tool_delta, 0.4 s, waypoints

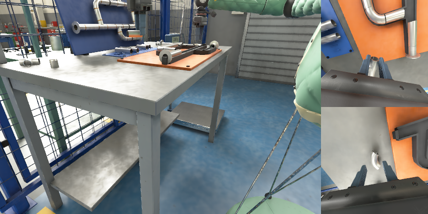R 245 83 1202, 0 100 0, -53 0 -85, 46. L -80 32 766, 0 100 0, 54 0 -84, 24. Camera 943, 0 43 90, 100 -1 0

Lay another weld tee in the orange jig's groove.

R500500500500500500500 L655561509500500447476
